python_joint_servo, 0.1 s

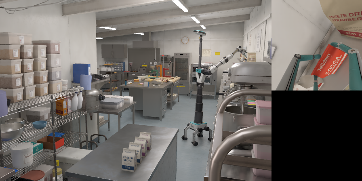R joints 128 21 -81 16 -134 82 29, 787 -498 1025, 58 -59 -57, -40 40 -82, 96, tips 0 11 192, 61 29 200, -75 38 200. Torso joints 541. Base. Camera -3284 -3920 1199, 43 89 -16, 90 -43 0
arm.servo_j([2.225, 0.364, -1.421, 0.274, -2.335, 1.432, 0.499])
arm.gripper.move(0.096)
arm.move_thumb(0.000, 0.011, 0.192)
arm.move_index(0.061, 0.029, 0.200)
arm.move_middle(-0.075, 0.038, 0.200)
torso.move(0.541)
base.move(0.000, 0.000, 0.000)

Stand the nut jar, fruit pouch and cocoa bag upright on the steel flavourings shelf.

arm.servo_j([2.208, 0.402, -1.428, 0.340, -2.326, 1.445, 0.529])
arm.gripper.move(0.081)
arm.move_thumb(0.000, 0.015, 0.191)
arm.move_index(0.015, 0.018, 0.196)
arm.move_middle(-0.028, 0.022, 0.202)
